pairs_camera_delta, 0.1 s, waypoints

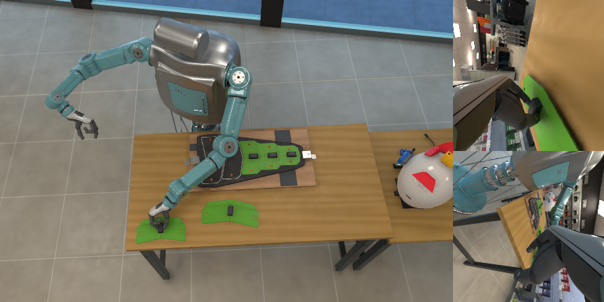R -650 -69 1876, 8 89 45, 100 -7 -4, 29, tips 15 17 125, 15 78 125, 6 44 74. L -300 341 1793, 5 91 41, 100 -6 1, 10, tips 15 -28 124, 15 -62 125, 6 -43 73. Base. Camera 2601, -2 -48 -88

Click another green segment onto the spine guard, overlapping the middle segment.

R: position x=+0 y=+0 z=+0 rotation rx=+0.0 ry=-0.3 rz=-0.2 grip=+1 thumb thumb_x=+0 thumb_y=-1 thumb_z=+0 index index_x=+0 index_y=+0 index_z=+0 middle middle_x=+0 middle_y=+0 middle_z=-1 | L: position x=+0 y=+0 z=+0 grip=-10 thumb thumb_x=+1 thumb_y=-18 thumb_z=-6 index index_x=+3 index_y=+19 index_z=-7 middle middle_x=+0 middle_y=+0 middle_z=-3 | base forward=+0 left=+0 turn_left=+0.0
